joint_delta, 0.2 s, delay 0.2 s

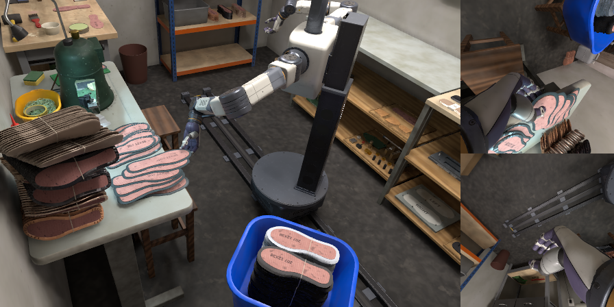R joints 71 106 -74 117 -104 55 32, 460 -564 884, 92 -23 -31, -30 8 -95, 21, tips 15 29 125, 21 65 125, 4 65 125, -12 65 122, -28 67 109. L joints 87 78 -121 110 -139 103 129, 343 608 757, -3 100 3, 21 -3 98, 23, tips 15 -28 124, 21 -66 126, 3 -66 125, -12 -66 122, -28 -68 109. Torso joints 536. Base. Camera -268 1544 1706, 30 -70 -65, -89 -44 6

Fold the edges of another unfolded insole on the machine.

R500500500500500500500500t500500500i500500500m500500500l500500499 L512550503522467454434501t500501500i500499500m500500500r500500500l500500500 B500500500
